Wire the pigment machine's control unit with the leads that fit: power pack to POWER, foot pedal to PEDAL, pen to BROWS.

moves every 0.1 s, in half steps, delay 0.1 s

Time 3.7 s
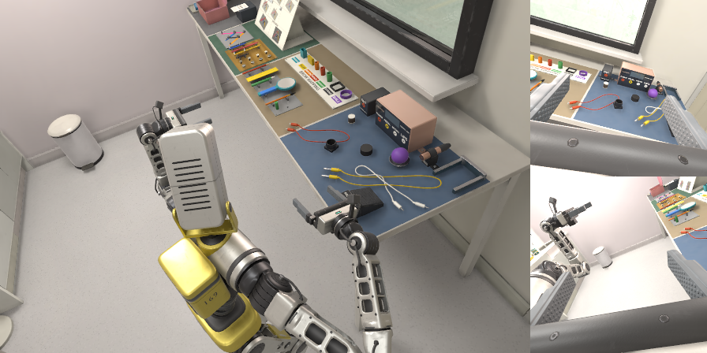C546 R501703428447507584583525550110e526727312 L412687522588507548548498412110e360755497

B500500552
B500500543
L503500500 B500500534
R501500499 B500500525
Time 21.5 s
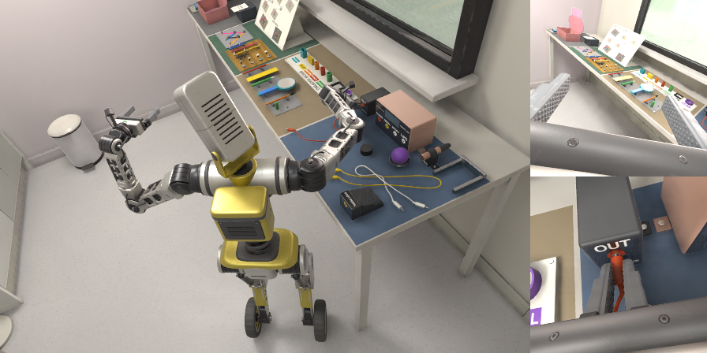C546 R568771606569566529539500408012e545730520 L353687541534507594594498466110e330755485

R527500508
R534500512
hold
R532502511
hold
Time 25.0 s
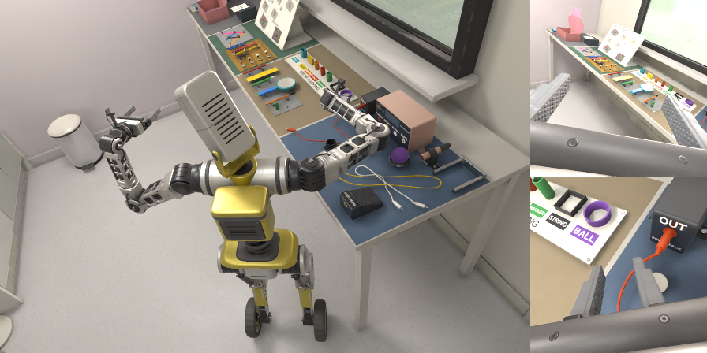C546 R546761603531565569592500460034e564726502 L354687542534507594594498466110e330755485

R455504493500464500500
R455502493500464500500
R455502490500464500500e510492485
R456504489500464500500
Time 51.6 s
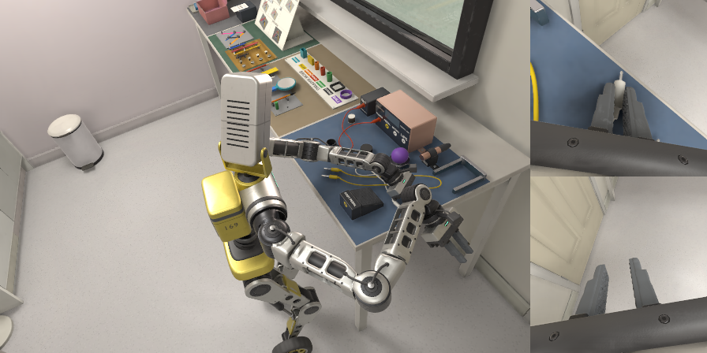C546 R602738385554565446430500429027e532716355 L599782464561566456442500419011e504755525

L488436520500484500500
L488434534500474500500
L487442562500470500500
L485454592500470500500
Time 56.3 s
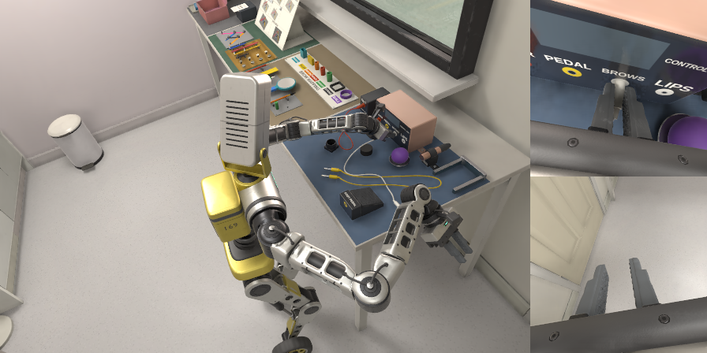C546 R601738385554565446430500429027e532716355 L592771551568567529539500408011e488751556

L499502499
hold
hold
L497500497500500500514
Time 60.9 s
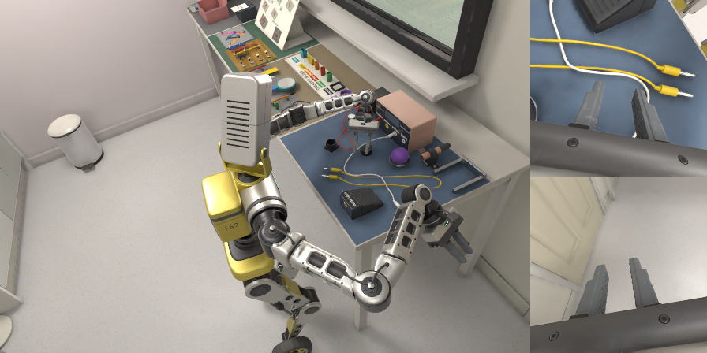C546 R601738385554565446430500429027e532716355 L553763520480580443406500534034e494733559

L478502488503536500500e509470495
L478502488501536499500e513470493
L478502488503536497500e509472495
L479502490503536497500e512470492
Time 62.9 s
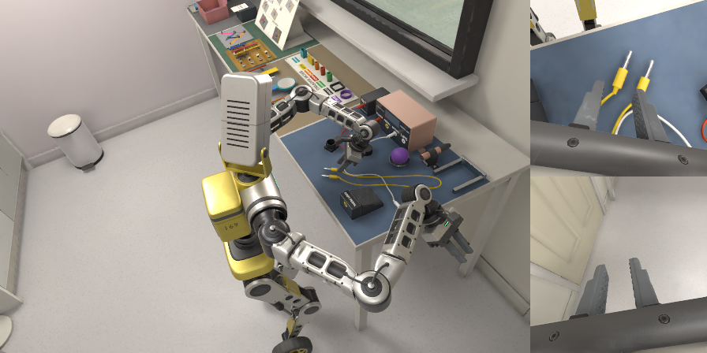C546 R602738385554565446430500429027e532716355 L530767508451587509518500598034e503709550

L493524504499516499500
L493518504
L496508501500502500500
L500502500
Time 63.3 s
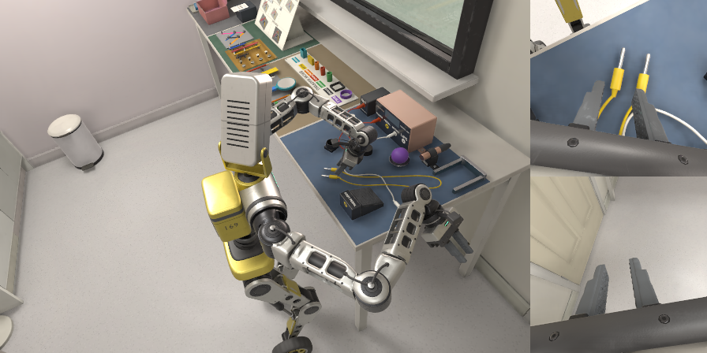C546 R602738385554565446430500429027e532716355 L529770509454587515531500595034e503710550

hold
hold
hold
L494516503500500500494
L487534504
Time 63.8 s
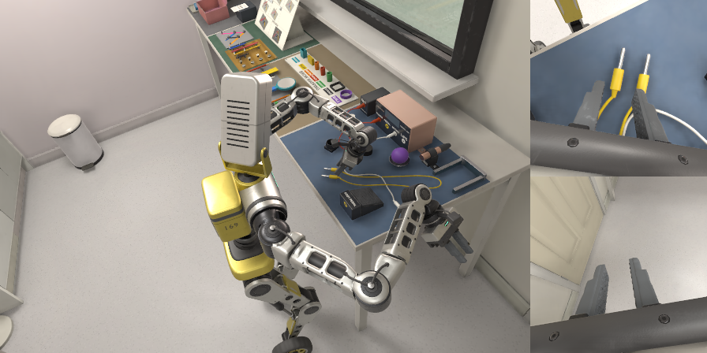C546 R602738385554565446430500429027e532716355 L529771509454587515531500595034e503710550

L486542505
L487540504
L487534504
L490528504
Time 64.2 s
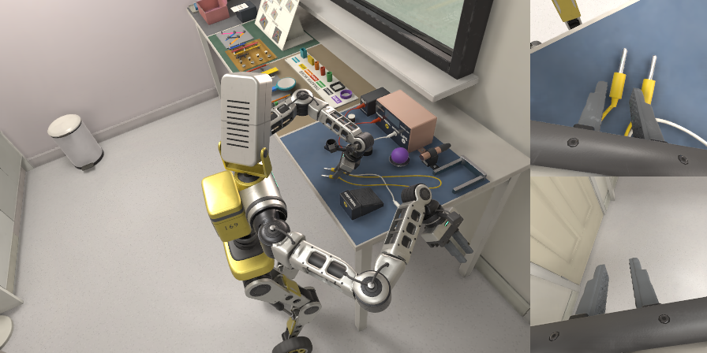C546 R602738385554565446430500429027e532716355 L526779510454587515531500595028e502714552

L494516503
L499508501
hold
L500500500
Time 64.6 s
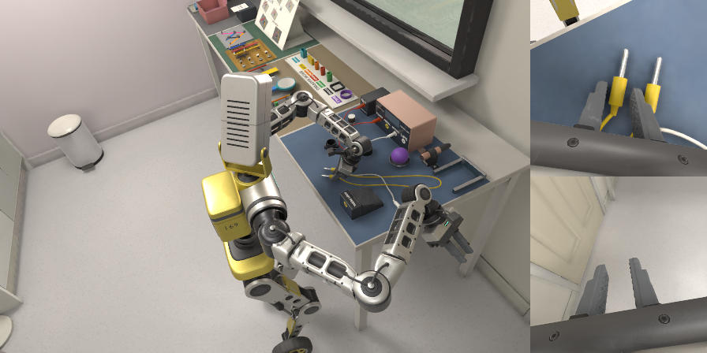C546 R602738385554565446430500429027e532716355 L525783511454587515531500595028e502716552

L500500500500500500472
hold
hold
hold
hold
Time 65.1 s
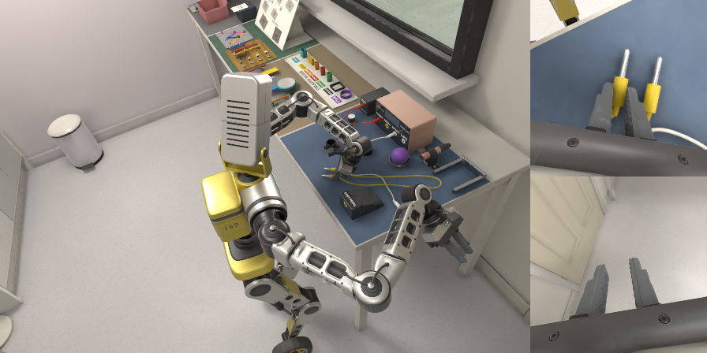C546 R602738385554565446430500429027e532716355 L525783511454587515531500595014e502716552

hold
L504478499500498500500
L510458496500494500500e502472496
L510460493500482500500e499474499
L507470493500470500500e496486504
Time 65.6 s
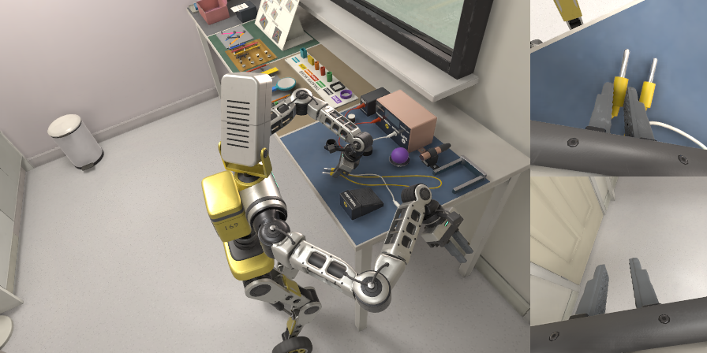C546 R601738385554565446430500429027e532717355 L526777510454588513528500596014e502714552

L504476496500464500500e493492510
L504478496500464500500e490494513
L504482496500464500500
L506484497500464500500
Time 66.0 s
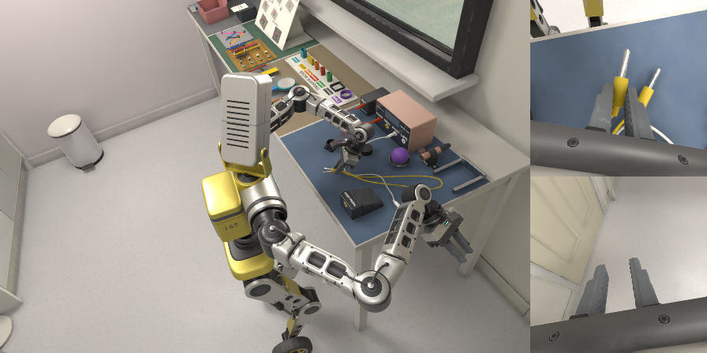C546 R601738385554565446430500429027e532717356 L527773509452587502504500600014e500711554

L508486500500464500500
L511486503500464500500
L513486505500464500500
L513488507500464500500
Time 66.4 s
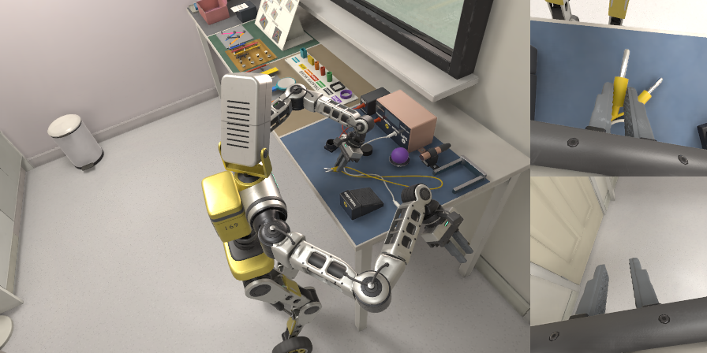C546 R602738385554565446430500429027e532717355 L529769509453587487473500596014e497711557

L514488512500464500500
L517488515500464500500
L521488516500464500500
L522488517500464500500
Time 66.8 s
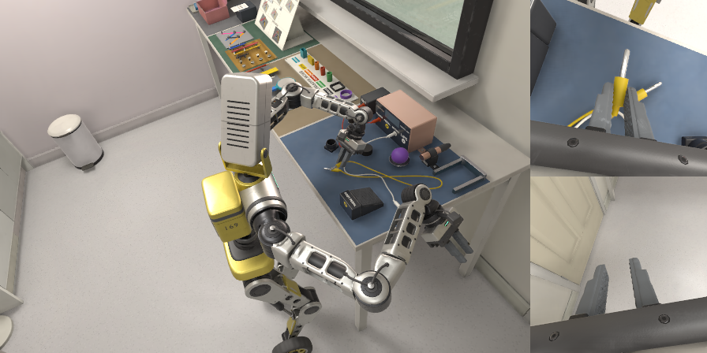C546 R602738385554565446430500429027e532717355 L533766512458587475447499585014e494710561

L521488519500464500500e483488514
L519488520500464500500
L521490519500464500500
L519492517500464500500
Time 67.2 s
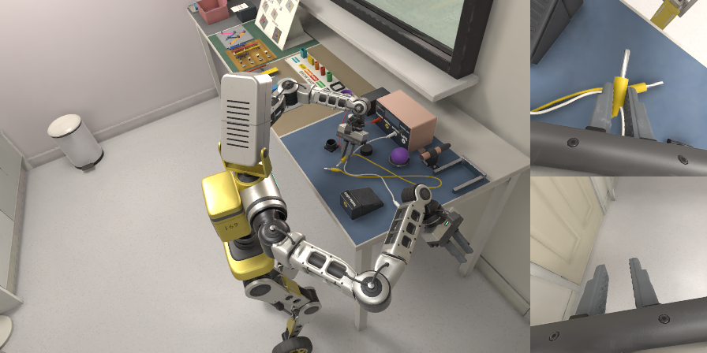C546 R601738385554565446430500429027e532716355 L537763516467587464426499567014e490709564

L519492517500464500500
L519492517499464499500
L519492517500464500500
L519492517500464500500
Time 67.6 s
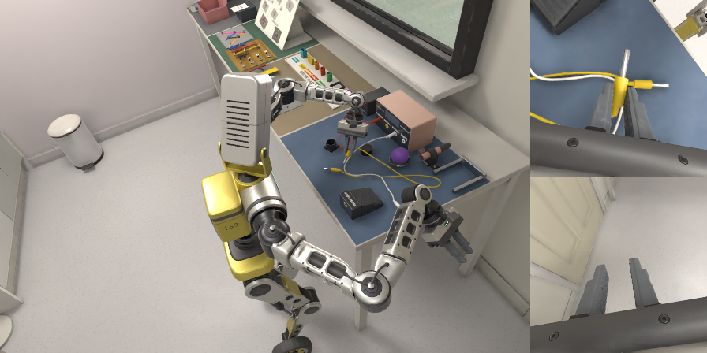C546 R602738385554565446430500429027e532716355 L542762520478587456410500544014e486709567

L519494517500464500500
L519494520500464500500
L521496519500464500500
L521496519501464499500
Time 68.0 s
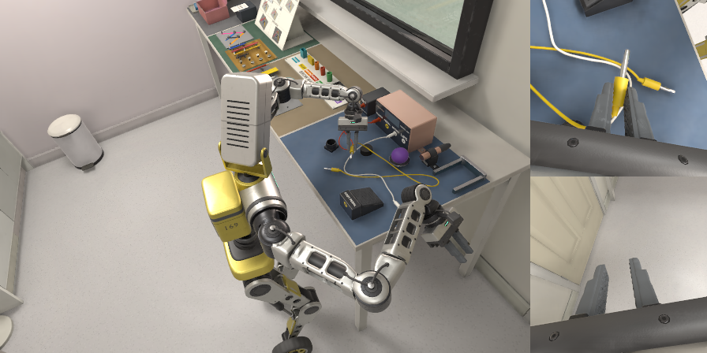C546 R602738385554565446430500429027e532716355 L546760524491587452401499517014e482709570

L519496520501464499500
L519496520500464500500e483488508
L519498520500464500500
L521498522500464500500
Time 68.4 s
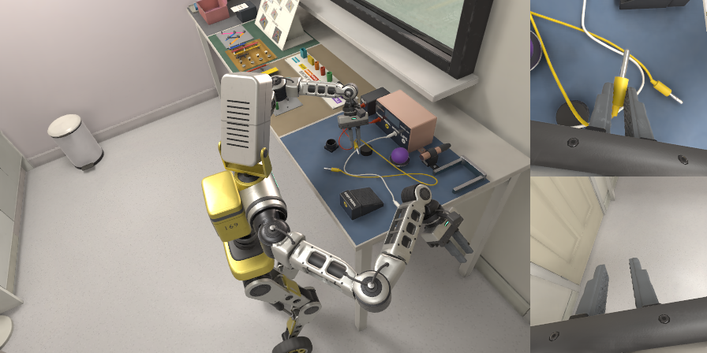C546 R602738385554565446430500429027e532716355 L551759529505587451401500489014e478707572

L521500522499464499500
L519498520499462499500
L519498520500462500500
L521500522500464500500
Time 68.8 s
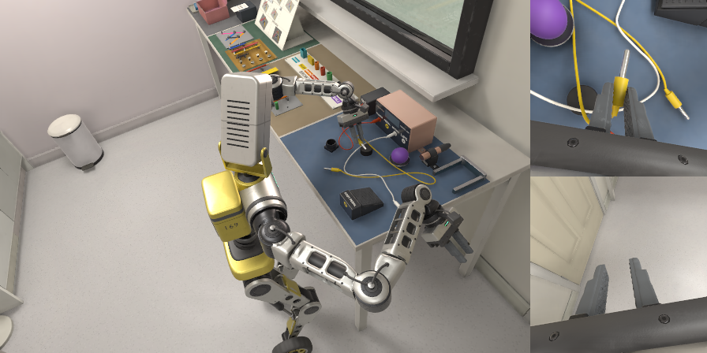C546 R602738385554565446430500429027e532716355 L555759533519587454408500461014e475707574

L521502522500464500500
L519502523500464500500
L519502523501464499500
L519502523501464499500
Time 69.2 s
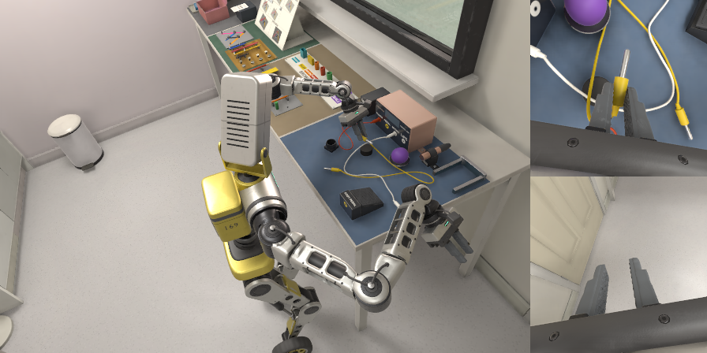C546 R602738385554565446430500429027e532716355 L560760538531587461422499437014e473706575

L519502523500464500500
L518504524500464500500
L518504524500464500500e500486497
L519504526500464500500e506484494
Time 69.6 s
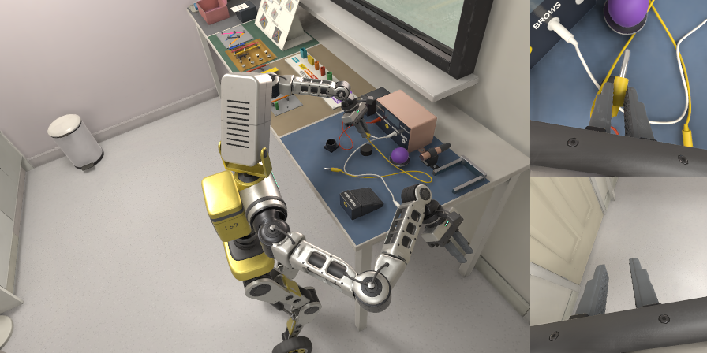C546 R602738385554565446430500429027e532716355 L564760544540587472443500418014e472705575

L522506529500464500500
L525508532500464500500
L523508530500464500500
L521508527500464500500
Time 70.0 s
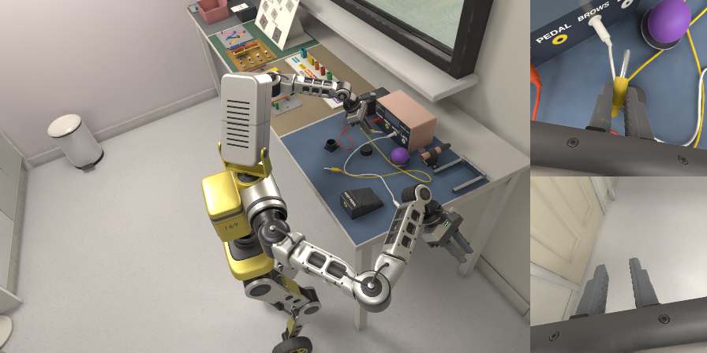C546 R602738385554565446430500429027e532716355 L569762550547587483468499405014e473702574

L519506526501462499500
L516508526501462499500
L514508520500464500500
L510508516500464500500
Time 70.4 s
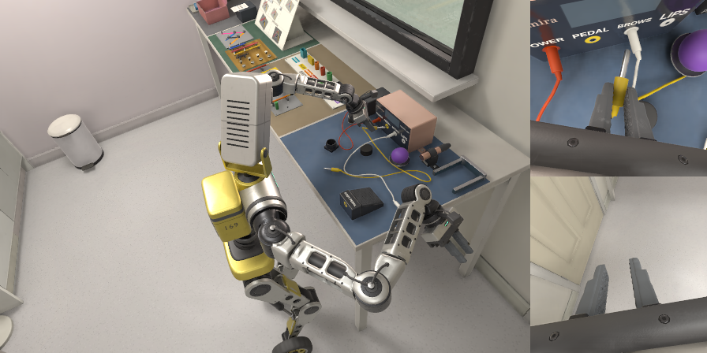C546 R602738385554565446430500429027e532716355 L573764556550587498495500400014e476700572

L507508513500464500500
L505510511500464500500e514502492
L505514509500464500500
L507522507500464500500
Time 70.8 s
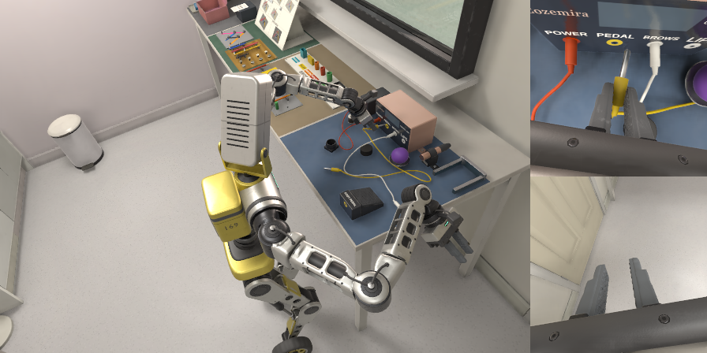C546 R601738385554565446430500429027e532716355 L574766559548587511523500403014e479699569

L508528506500476500500
L508534506500490500500
L506524503
L501510501
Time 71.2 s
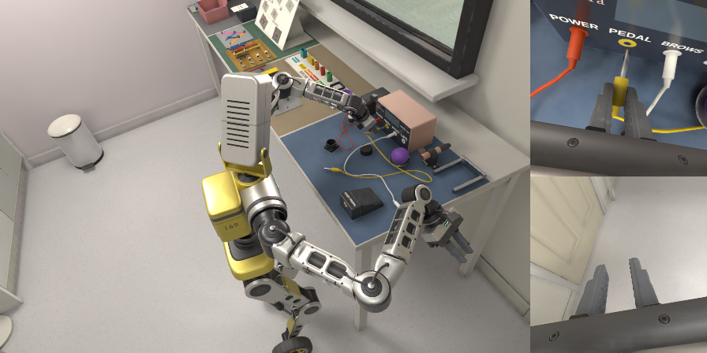C546 R602738385554565446430500429027e532716355 L576772560546587518537500407014e484701567

L500500500500500500500
hold
hold
L506500503500498500500
L510500504500494500500
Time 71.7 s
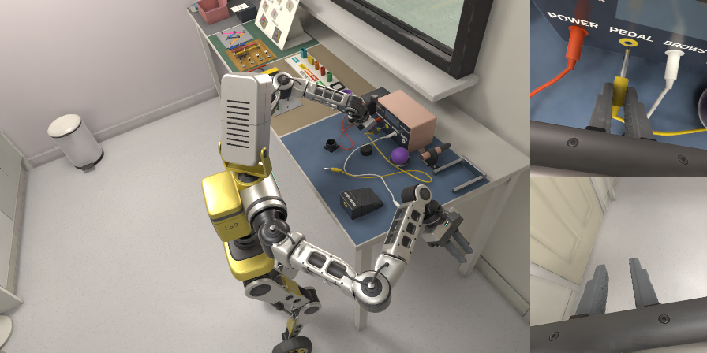C546 R602738385554565446430500429027e532716355 L576772560546587518537500407014e484702567

L508500503
L507500502
L506500503
L506500503
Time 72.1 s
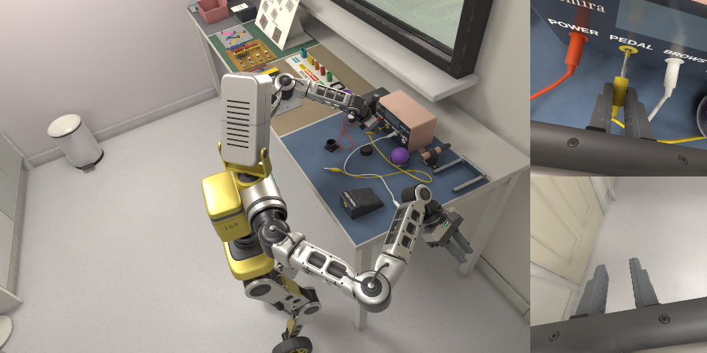C546 R601738385554565446430500429027e532716355 L578772561545587519540500408014e486702566

L504500502
hold
L501500501
hold
L501500501
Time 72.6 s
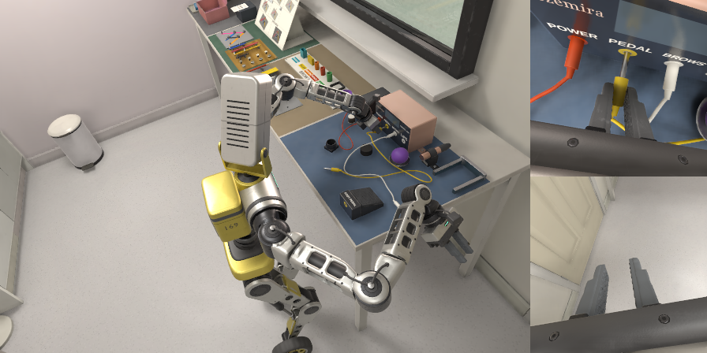C546 R601738385554565446430500429027e532716355 L579772561546587519539500408014e487702565

L508500503
L518500507
L522502509
L524500510
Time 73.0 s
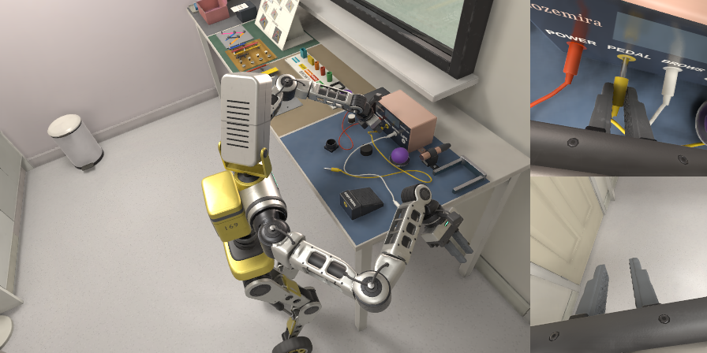C546 R601738385554565446430500429027e532716355 L581772562545587519539500408014e488703564

L528502512
L528502512
L535502516
L538502516
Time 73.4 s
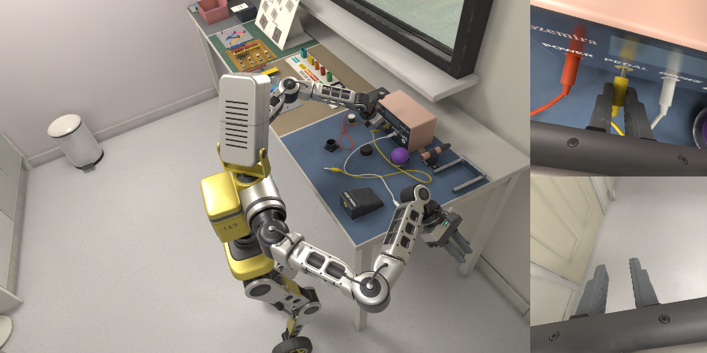C546 R601738384555565446430501429027e532716355 L584772563544588519540500408014e491705562

L525502512
hold
hold
hold
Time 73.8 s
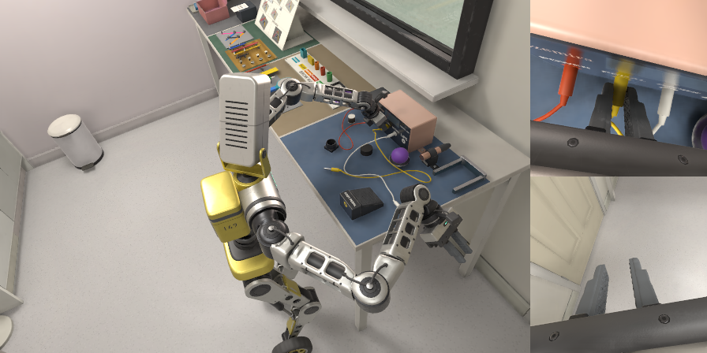C546 R601738384554565446430501429027e532716355 L586772564544588519540500408014e493706561

L513502507
L506502503
L500502500
L499502499
hold
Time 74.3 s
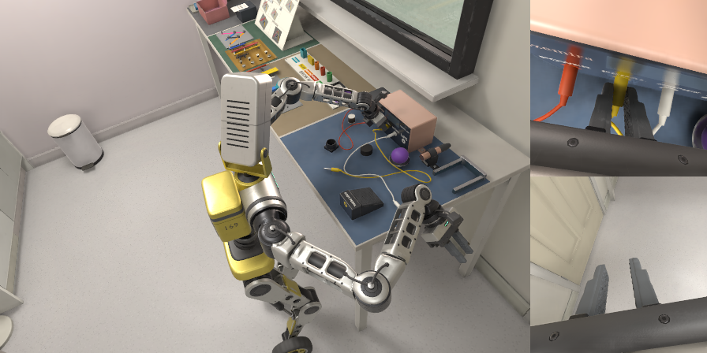C546 R602738385554565446430500429027e532716355 L586772564545587519540500408014e492705562

hold
L499500499500500500514
hold
hold
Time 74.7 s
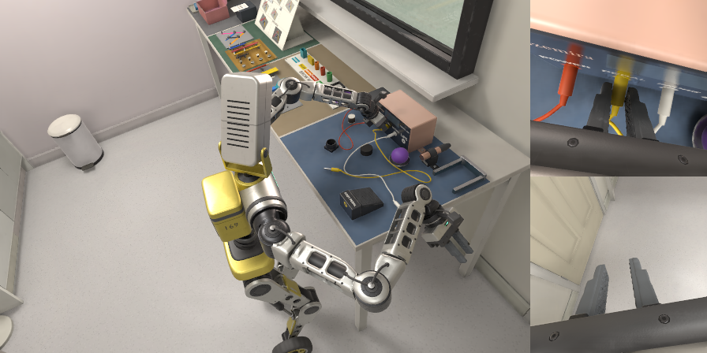C546 R602738385554565446430500429027e532716355 L586772564545587519540500408028e492705562

hold
hold
hold
L494482497500504500506
L489466494500510500500
